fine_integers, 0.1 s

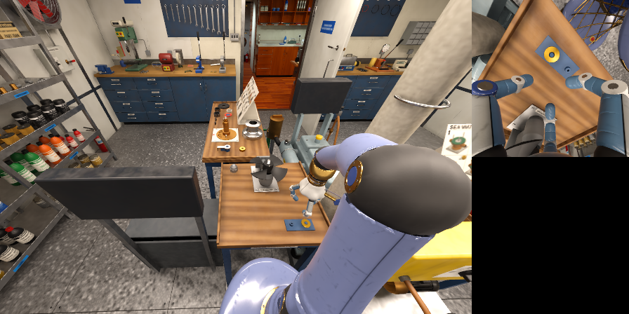R 385 -134 107, 0 1 -100, -23 97 1, 56, tips 0 -38 141, 30 17 136, -30 17 136. Base. Camera 24 149 682, 75 -2 -66, -3 -100 0
38473,-13415,10732,3609,-31173,-117,5572,0,-3834,14057,3005,1705,13606,-3022,1702,13618,0,0,0

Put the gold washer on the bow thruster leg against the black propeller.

36332,-15072,7712,5233,-30926,22,5245,0,-3934,14057,3005,1705,13506,-3022,1703,13518,22,-1,0
